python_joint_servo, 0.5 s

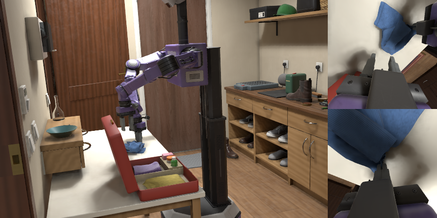R joints 83 -8 48 77 -71 -55 57, 385 73 19, -3 3 -100, 68 -73 -5, 3. L joints 90 52 66 107 -74 -80 10, 465 217 152, 0 0 -100, -94 -35 0, 40. Torso joints 807. Base. Camera 677 2078 619, -22 -96 -20, -97 24 -7
right.servo_j([1.446, -0.136, 0.842, 1.350, -1.243, -0.954, 0.998])
right.gripper.move(0.003)
left.servo_j([1.578, 0.902, 1.155, 1.864, -1.291, -1.396, 0.171])
left.gripper.move(0.040)
torso.move(0.807)
base.move(0.000, 0.000, 0.000)

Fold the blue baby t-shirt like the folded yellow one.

right.servo_j([1.620, -0.041, 0.871, 1.568, -1.228, -1.017, 0.879])
right.gripper.move(0.002)
left.servo_j([1.575, 0.900, 1.155, 1.861, -1.293, -1.394, 0.171])
torso.move(0.809)
